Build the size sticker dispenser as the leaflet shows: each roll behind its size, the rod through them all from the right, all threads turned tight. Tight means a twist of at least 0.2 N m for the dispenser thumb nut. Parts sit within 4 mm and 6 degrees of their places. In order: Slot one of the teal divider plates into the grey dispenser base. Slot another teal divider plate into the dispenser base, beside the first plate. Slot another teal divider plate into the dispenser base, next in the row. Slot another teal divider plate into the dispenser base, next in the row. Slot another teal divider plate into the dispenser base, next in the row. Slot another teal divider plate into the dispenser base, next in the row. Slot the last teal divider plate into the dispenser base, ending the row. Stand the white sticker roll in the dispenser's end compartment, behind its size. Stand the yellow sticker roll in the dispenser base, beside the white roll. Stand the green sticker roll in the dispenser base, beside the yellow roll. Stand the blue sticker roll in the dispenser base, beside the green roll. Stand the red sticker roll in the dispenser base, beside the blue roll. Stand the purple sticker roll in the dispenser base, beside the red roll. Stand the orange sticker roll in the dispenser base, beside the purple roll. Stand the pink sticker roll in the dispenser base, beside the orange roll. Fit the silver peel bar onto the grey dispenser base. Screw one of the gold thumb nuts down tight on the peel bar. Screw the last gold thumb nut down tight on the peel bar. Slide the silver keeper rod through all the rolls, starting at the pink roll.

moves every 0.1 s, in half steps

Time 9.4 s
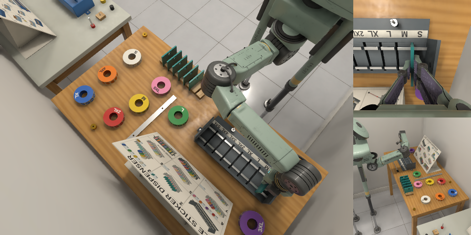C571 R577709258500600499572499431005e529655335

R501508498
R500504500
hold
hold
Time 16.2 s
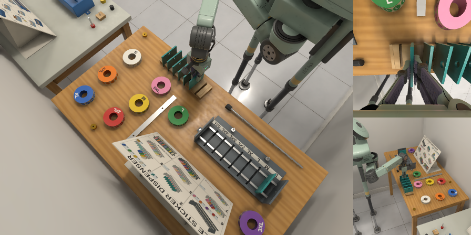C571 R516707369500600500432500573005e545651454

R511422478
R527426455e469484466
R545442434498498499500e456486453
R560468422e448490446
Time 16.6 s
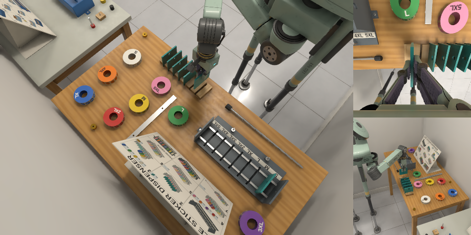C571 R522691359500600499431501572005e541646447

R573490420497500497500e445496438
R575500420497498497500e442504433
R577500418497498497500e442500420
R575500414e441500409
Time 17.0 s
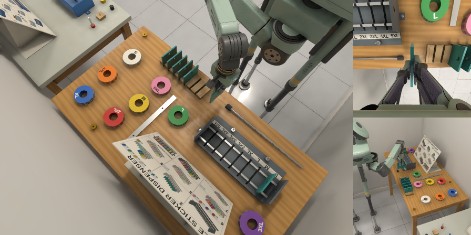C571 R538689342501600498430502572005e528645432

R569502412496498499500e447496398
R563502407e452498386
R557500401497500497500e455506376
R548500399497500497500e462518371
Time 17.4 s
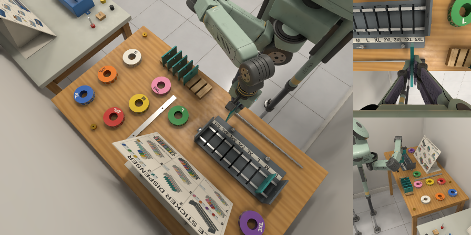C571 R552689322501600496430504571005e518644406

R541500396496498499500e478508377
R532502394496498499500e494498386
R525500390496498499500e495516381
R519500390e503520388
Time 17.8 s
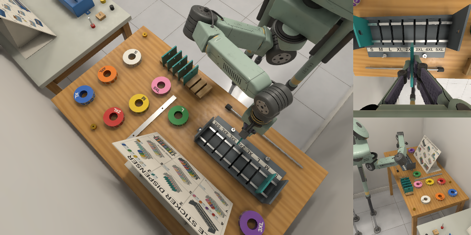C571 R560689298503600495429506570005e515646379

R517504389496500499500e515508398
R520508389494500500500e523502404
R523518394494498500500
R522540414
